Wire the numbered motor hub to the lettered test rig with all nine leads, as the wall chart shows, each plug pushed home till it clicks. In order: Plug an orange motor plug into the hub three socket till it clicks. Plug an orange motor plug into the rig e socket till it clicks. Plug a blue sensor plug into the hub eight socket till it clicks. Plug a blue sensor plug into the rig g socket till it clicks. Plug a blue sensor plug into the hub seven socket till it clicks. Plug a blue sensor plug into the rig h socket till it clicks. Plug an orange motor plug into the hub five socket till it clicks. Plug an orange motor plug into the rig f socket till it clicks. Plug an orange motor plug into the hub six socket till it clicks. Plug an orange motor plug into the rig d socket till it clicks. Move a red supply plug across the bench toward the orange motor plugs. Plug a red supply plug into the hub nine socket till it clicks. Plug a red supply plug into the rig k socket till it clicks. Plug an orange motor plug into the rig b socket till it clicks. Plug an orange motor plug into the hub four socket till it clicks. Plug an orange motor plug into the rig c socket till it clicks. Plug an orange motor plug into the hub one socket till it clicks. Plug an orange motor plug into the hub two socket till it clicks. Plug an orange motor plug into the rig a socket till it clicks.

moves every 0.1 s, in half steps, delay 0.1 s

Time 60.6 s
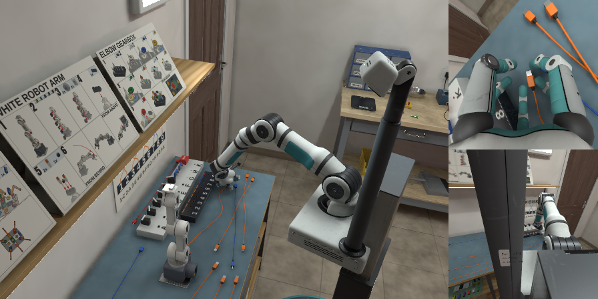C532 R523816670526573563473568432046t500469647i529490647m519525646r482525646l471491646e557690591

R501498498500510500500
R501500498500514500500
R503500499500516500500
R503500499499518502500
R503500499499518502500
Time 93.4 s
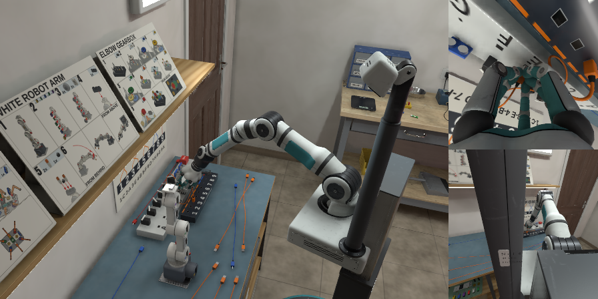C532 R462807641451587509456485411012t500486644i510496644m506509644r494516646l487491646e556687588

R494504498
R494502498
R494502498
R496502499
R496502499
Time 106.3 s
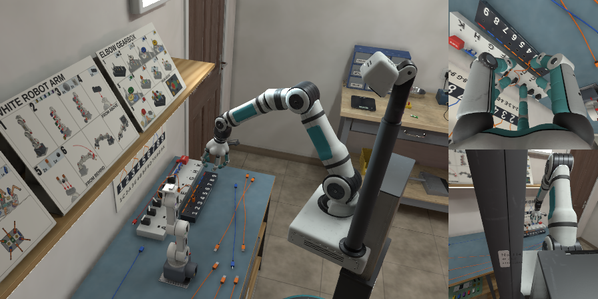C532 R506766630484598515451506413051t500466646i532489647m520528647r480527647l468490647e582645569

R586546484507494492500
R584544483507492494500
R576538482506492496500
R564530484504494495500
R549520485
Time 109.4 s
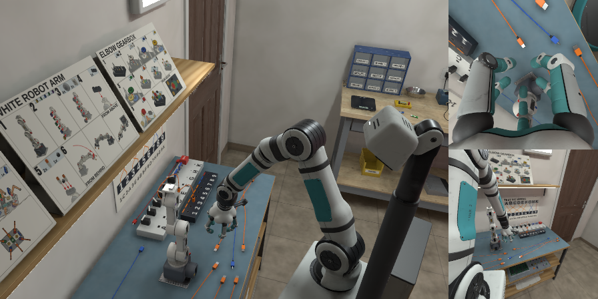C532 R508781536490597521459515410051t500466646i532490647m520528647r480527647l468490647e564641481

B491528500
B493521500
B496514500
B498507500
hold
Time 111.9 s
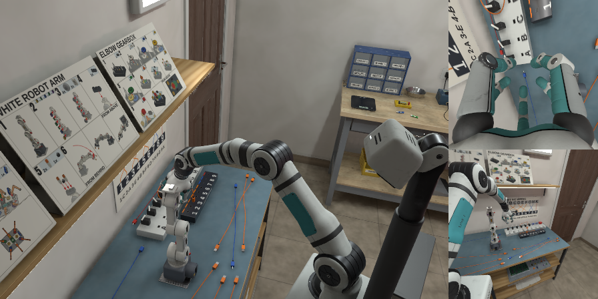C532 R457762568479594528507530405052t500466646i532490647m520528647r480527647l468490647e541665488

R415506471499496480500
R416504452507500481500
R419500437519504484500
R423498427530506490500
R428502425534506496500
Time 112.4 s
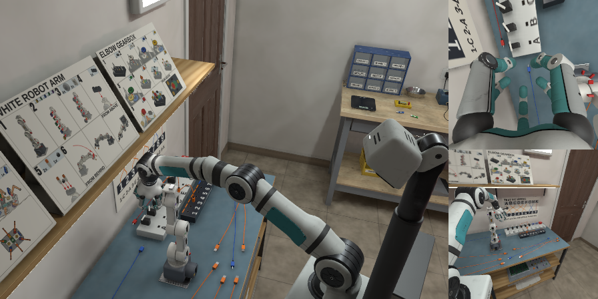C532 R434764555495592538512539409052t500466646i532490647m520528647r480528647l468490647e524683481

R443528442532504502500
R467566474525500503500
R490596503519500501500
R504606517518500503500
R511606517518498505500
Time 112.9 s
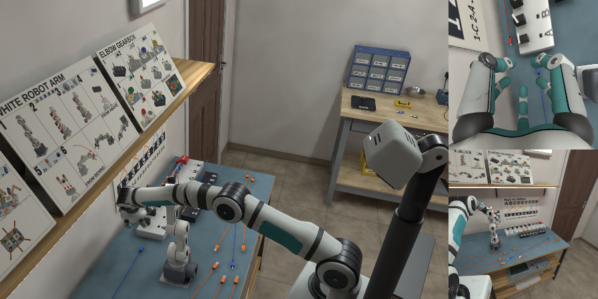C532 R425782549496581558510559420052t500466646i532490647m520528647r480528647l468490647e516695475

R513604511516494504500
R512600507514494503500
R512592502511494504500
R508576501507494505500
R507554498503496503500
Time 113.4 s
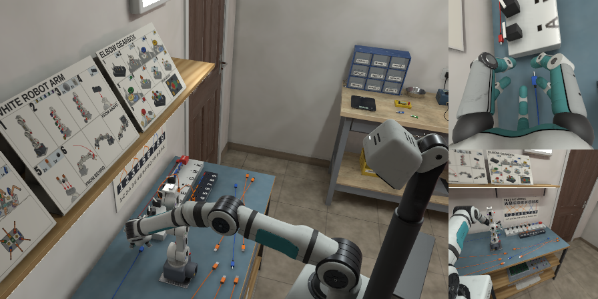C532 R428810551490574567511568427052t500466646i532490647m520528647r480528647l468490647e514708475

R504532500502498501500
hold
hold
R504496500
R504498500
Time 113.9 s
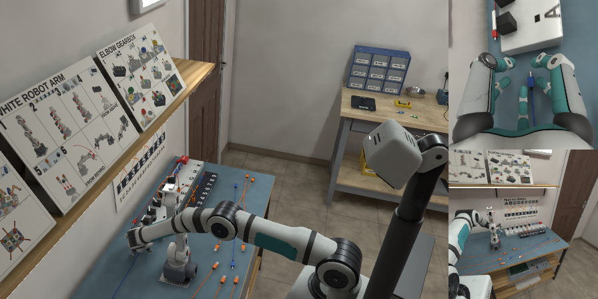C532 R428813551489573567512568428052t500466646i532490647m520528647r480528647l468490647e513711475

R499504502
R494514504499502502500
R494522504
R497522503
R502518501t500503500i497501500m498497500r502497500l504501499
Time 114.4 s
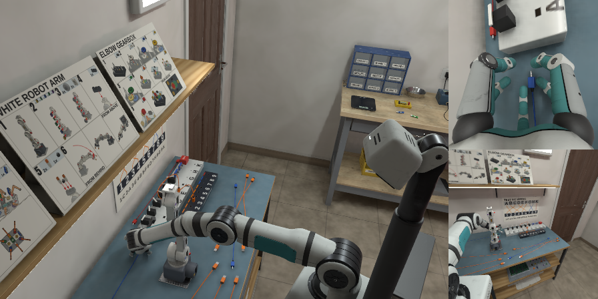C532 R426818552490573567511568427051t500466646i532490647m520528647r480528647l468490647e513718475

R503512497t500506500i493502500m496494500r504495500l507502499
R504506495t500509500i490503500m494492500r505492500l510503500
R504504495t500511500i489504500m494492500r506491500l511504500
R503502497t500511500i489504500m493491500r507491500l511504500
R503502497t500509500i491503500m499500500r506493500
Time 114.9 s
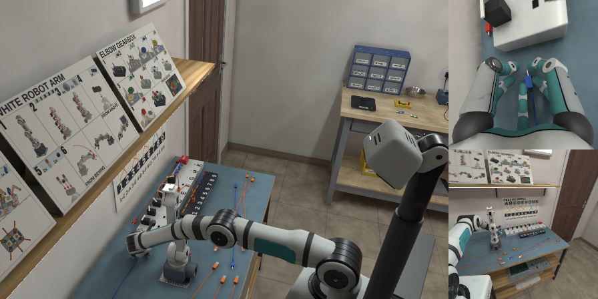C532 R426820551489573567511568427029t500479647i521493647m515518647r485518647l480493647e513720475

R503500497t500500498i497501497m497498497r503498497l503501497
R503500497t500499498i497501496m495497496r504497496l503501497
R503502497t500498498r504498496l502500497
R503502497t500506499i494502498m492493497r507494497l507502498
R504500495l506502499
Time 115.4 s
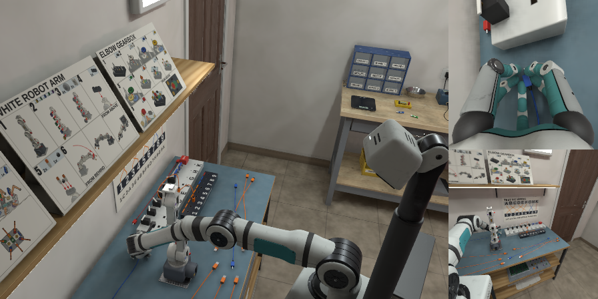C532 R426821550489573567511568427022t500482644i515495643m514514645r487514645l486495644e513720475

R504500495
R503500497
R503500497
R503500497
Rm493498498
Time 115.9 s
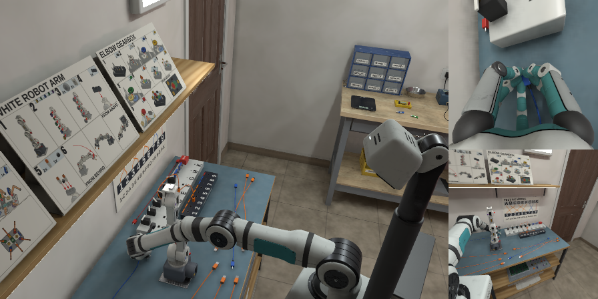C532 R426821549489573567511568428016t500486644i511496643m514511645r487511645l490497643e513720474

R504492500
R504480500
R502466501
R502456501
R504456501
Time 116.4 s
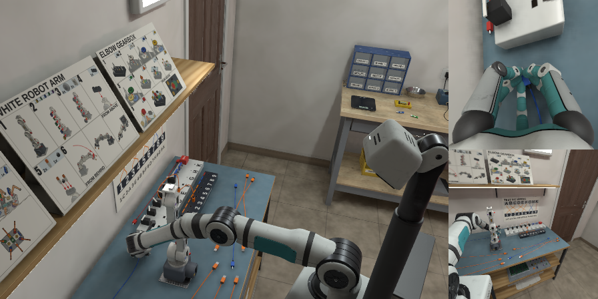C532 R426815549489573567511568428016t500486644i511496643m514511645r487511645l490497643e513714474

R504464501
R504476501
hold
hold
R503498499
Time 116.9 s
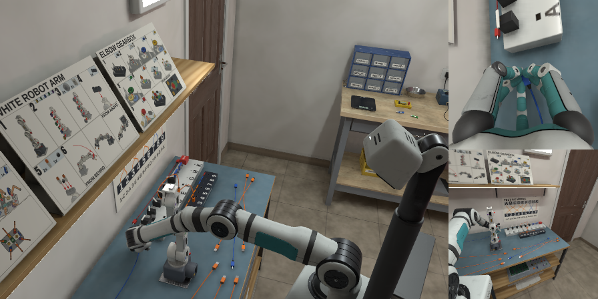C532 R427810549489573567511568427016t500486644i511496643m514511645r487511645l490497643e513709474

hold
hold
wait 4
R502482494
R499464487
R496448477
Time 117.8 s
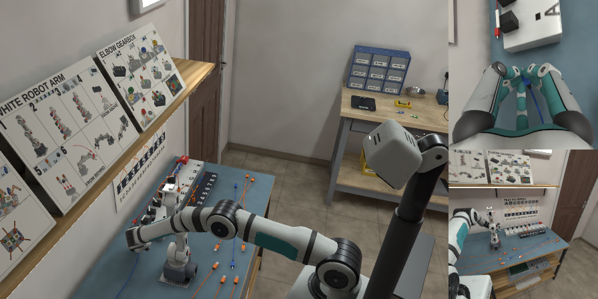C532 R426808548489573567511568428016t500486644i511496643m514511645r487511645l490497643e513706473

R496440466500498500500
R494426455502496501500
R494418444502496501500
R497412437501496498500
R501412432501494498500
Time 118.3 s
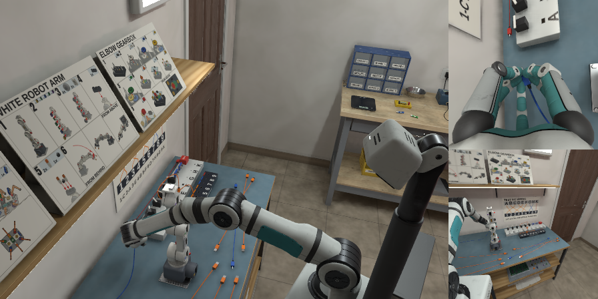C532 R424787534487572568513569429016t500486644i511496643m513511645r487511645l490497643e515688466

R503414431502492501500
R506414429502492501500
R509414426500492500500
R511416427500492500500
R515416429503492499500
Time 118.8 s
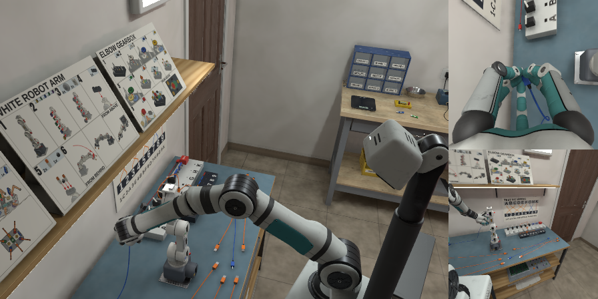C532 R425766516481571568518570431016t500486644i511496643m513511645r487511645l490497643e523667455

R517416427503492499500
R521416429502490501500
R522416431502490501500
R523414434502490501500
R525412435502490501500
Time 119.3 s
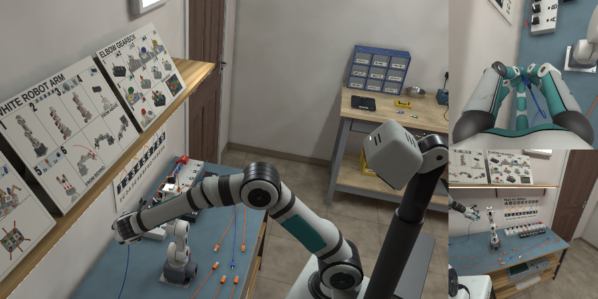C532 R429744496475569567524572435016t500486644i511496643m513511645r487511645l490497643e537651445

R527412435502490501500
R529412436502490501500
R532410439502490501500
R536410441502490501500
R539412444500490500500
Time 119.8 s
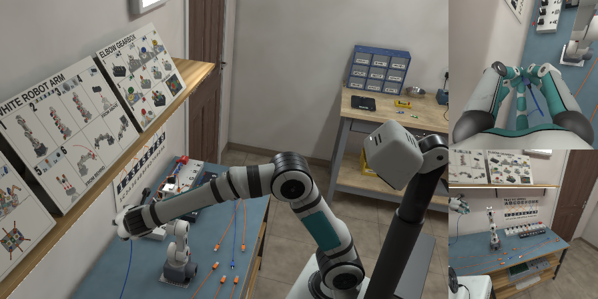C532 R436720479467567566529574439016t500486644i511496643m513511645r487511645l490497643e554639439

R543412446500490500500
R548412448501488498500
R552412449501486498500
R560416455498486499500
R568422458496486499500
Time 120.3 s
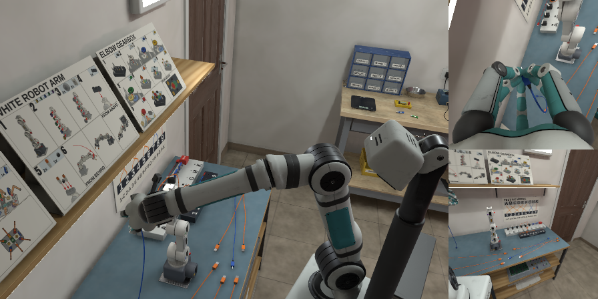C532 R450694463459567561537574444016t500486644i511496643m513511645r487511645l490497643e575631438

R575434467497486497500
R578448477497486497500
R574466486497488497500
R564482495497492497500
R549494502496494499500
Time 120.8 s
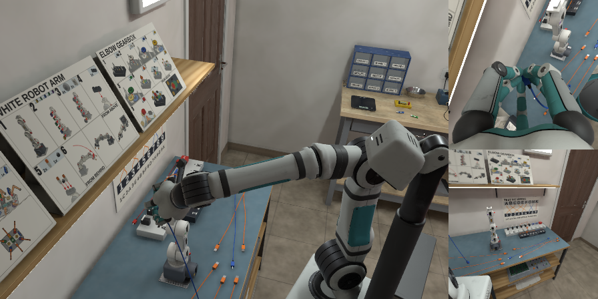C532 R468682456453569555545572447016t500486644i511496643m513511645r487511645l490497643e598629441

R535500505496496499500
R519500505
hold
hold
hold
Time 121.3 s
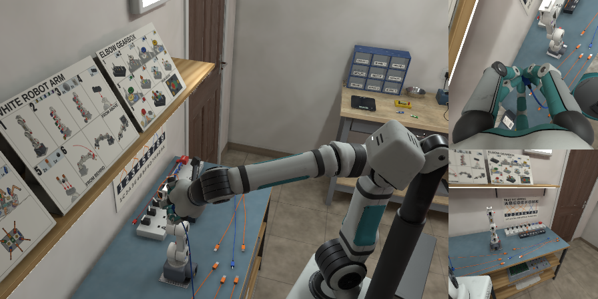C532 R474682456453571552547571447016t500486644i511496643m513511645r487511645l490497643e603629442

hold
hold
R503500503
hold
hold
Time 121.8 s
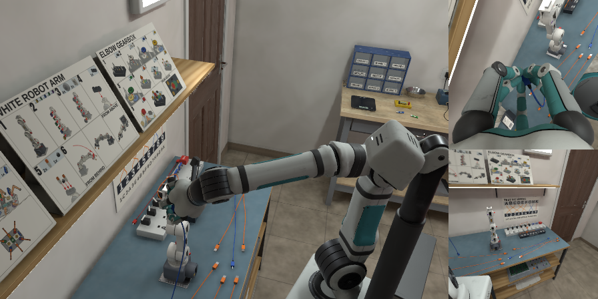C532 R474682457453571552547571447016t500486644i511496643m513511645r487511645l490497643e603629442

hold
hold
hold
hold
hold
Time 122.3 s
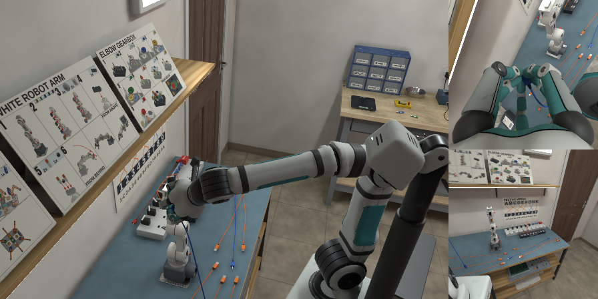C532 R474682457453571552547571447016t500486644i511496643m513511645r487511645l490497643e603629442

hold
hold
hold
hold
hold
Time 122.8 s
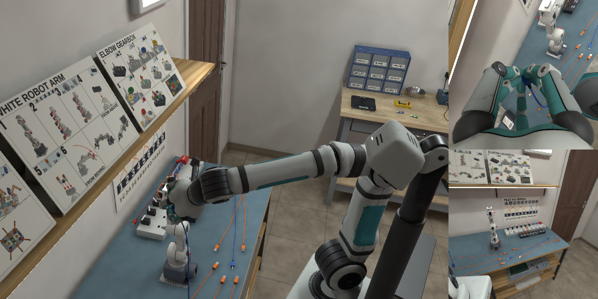C532 R474682457453571552547571447016t500486644i511496643m513511645r487511645l490497643e603629442

hold
hold
hold
hold
hold
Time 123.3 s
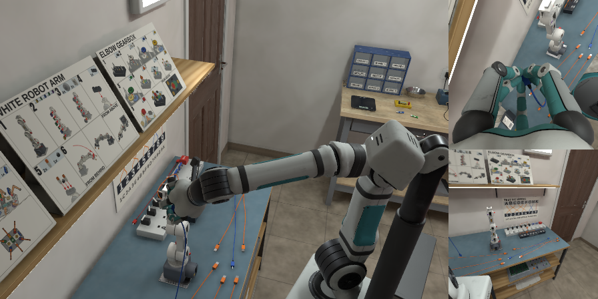C532 R474682457453571552547571447016t500486644i511496643m513511645r487511645l490497643e603629442

hold
hold
hold
hold
hold
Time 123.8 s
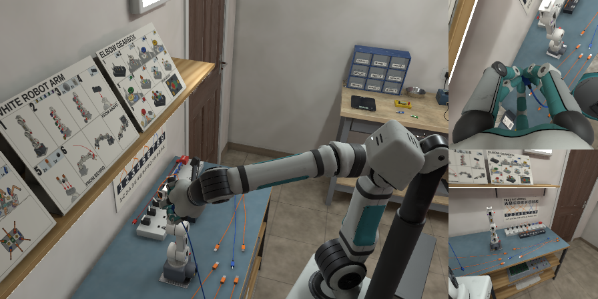C532 R474682457453571552547571447016t500486644i511496643m513511645r487511645l490497643e603629442

hold
hold
hold
hold
hold
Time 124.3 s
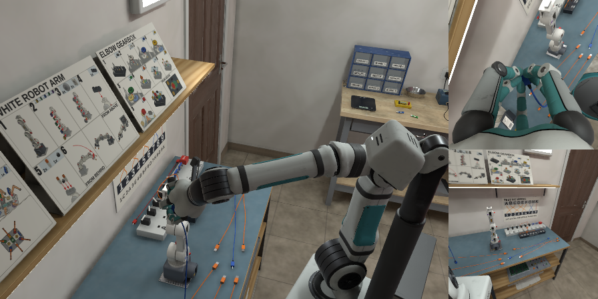C532 R474682457453571552547571447016t500486644i511496643m513511645r487511645l490497643e603629442

hold
hold
hold
hold
hold
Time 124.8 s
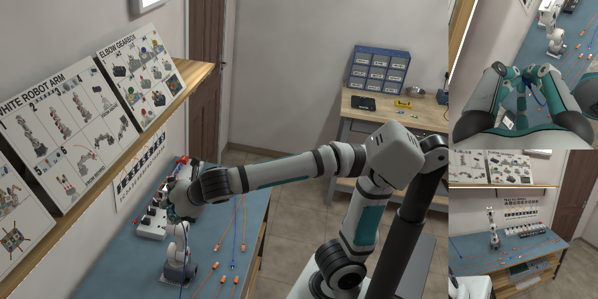C532 R474682457453571552547571447016t500486644i511496643m513511645r487511645l490497643e603629442

hold
hold
hold
hold
hold
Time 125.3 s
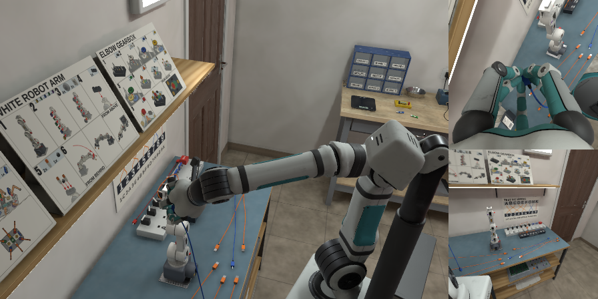C532 R474682457453571552547571447016t500486644i511496643m513511645r487511645l490497643e603629442

hold
hold
hold
hold
hold
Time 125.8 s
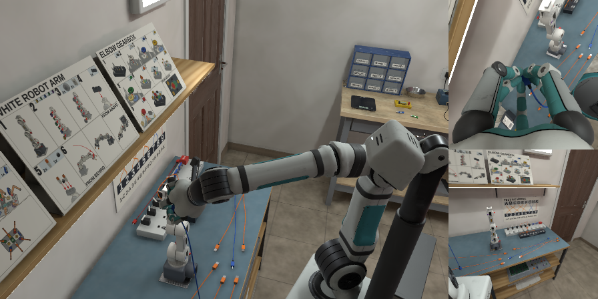C532 R474682457453571552547571447016t500486644i511496643m513511645r487511645l490497643e603629442

hold
hold
hold
hold
hold
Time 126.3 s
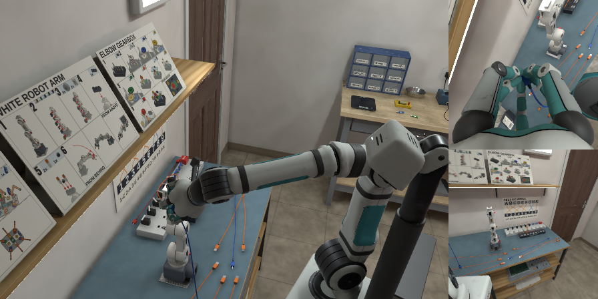C532 R474682457453571552547571447016t500486644i511496643m513511645r487511645l490497643e603629442

hold
hold
hold
hold
hold
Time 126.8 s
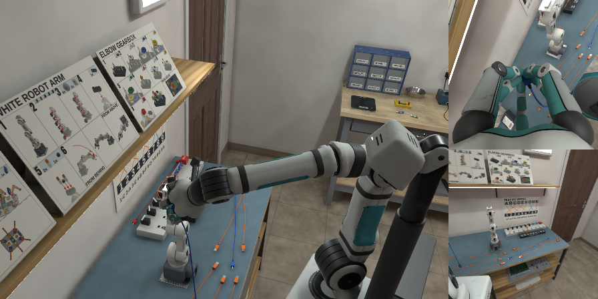C532 R474682457453571552547571447016t500486644i511496643m513511645r487511645l490497643e603629442

hold
hold
hold
hold
hold
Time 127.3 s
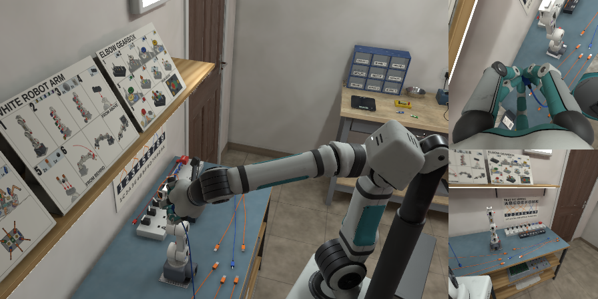C532 R474682457453571552547571447016t500486644i511496643m513511645r487511645l490497643e603629442

hold
hold
hold
hold
hold
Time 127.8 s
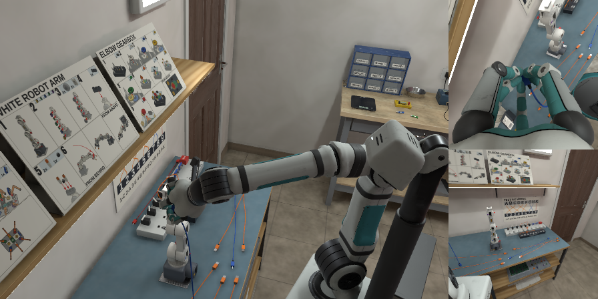C532 R474682457453571552547571447016t500486644i511496643m513511645r487511645l490497643e603629442

hold
hold
hold
hold
hold
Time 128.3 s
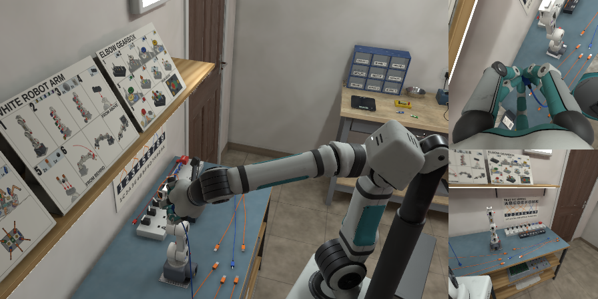C532 R474682457453571552547571447016t500486644i511496643m513511645r487511645l490497643e603629442

hold
hold
hold
hold
hold
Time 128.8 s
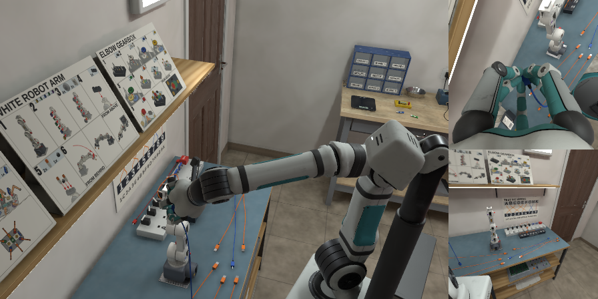C532 R474682457453571552547571447016t500486644i511496643m513511645r487511645l490497643e603629442

hold
hold
hold
hold
hold
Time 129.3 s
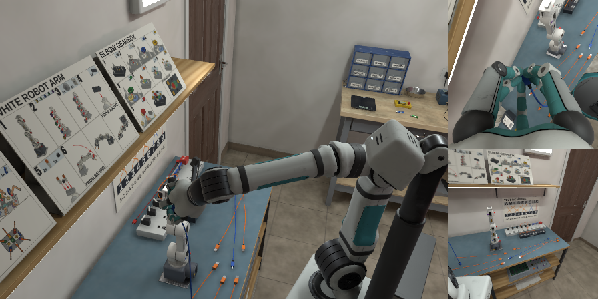C532 R474682457453571552547571447016t500486644i511496643m513511645r487511645l490497643e603629442

hold
hold
hold
hold
hold
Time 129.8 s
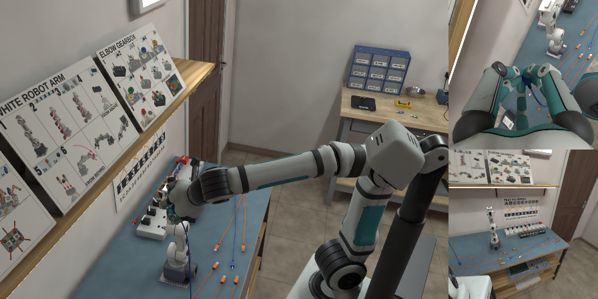C532 R474682457453571552547571447016t500486644i511496643m513511645r487511645l490497643e603629442

hold
hold
hold
hold
hold
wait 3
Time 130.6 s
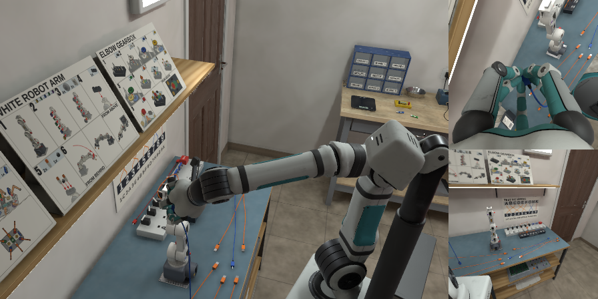C532 R474682457453571552547571447016t500486644i511496643m513511645r487511645l490497643e603629442

B500499500
B501498500
B501496500
B502495500
B502493500
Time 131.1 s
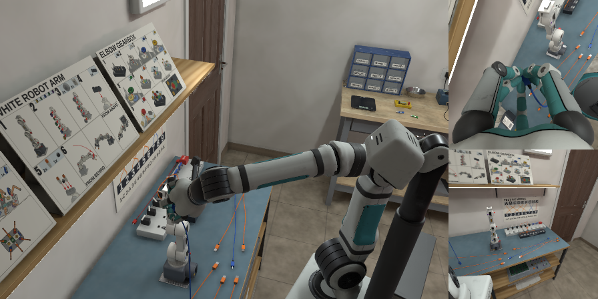C532 R474682458453571553547571447016t500486644i511496643m513511645r487511645l490497643e604629444

R501498503 B502492500
B502492500
B503491500
B503490500
B503490500
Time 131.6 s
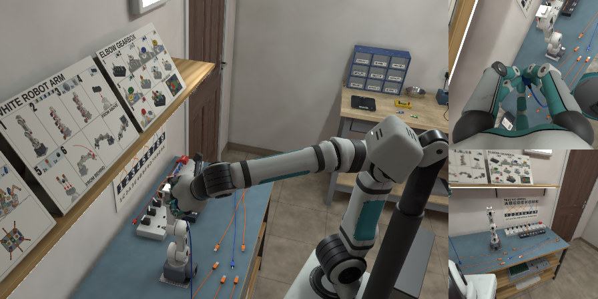C532 R475682463453571553547571447016t500486644i511496643m513511645r487511645l490497643e605629448

B503491500
B503491500
B503491500
B503492500
B502493500
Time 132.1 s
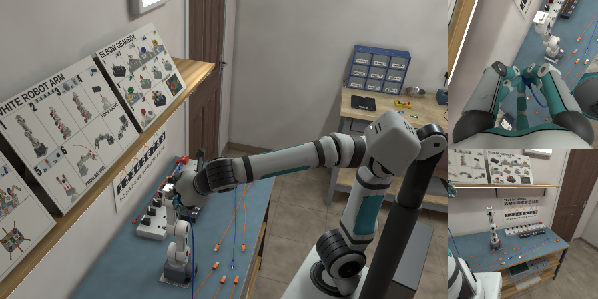C532 R477682468453571552547571447016t500486644i511496643m513511645r487511645l490497643e606629453

B502494500
B501495500
hold
B500499500
hold
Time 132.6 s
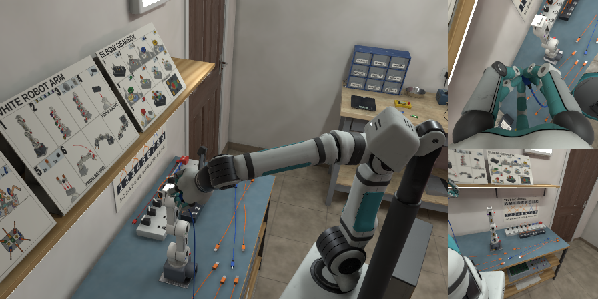C532 R478682470453571552547571447016t500486644i511496643m513511645r487511645l490497643e607629455

B501498500
B501497500
B502495500
B502494500
B502493500
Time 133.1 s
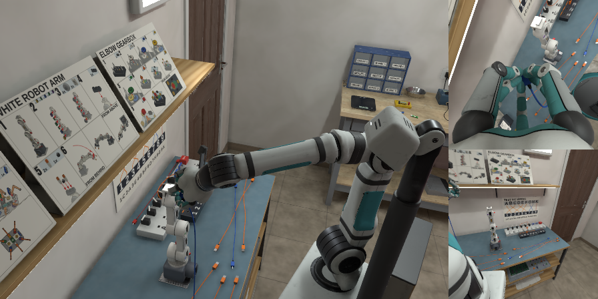C532 R478682473453571552547571447016t500486644i511496643m513511645r487511645l490497643e608629458

B502492500
B503491500
B503491500
B503490500
B503490500
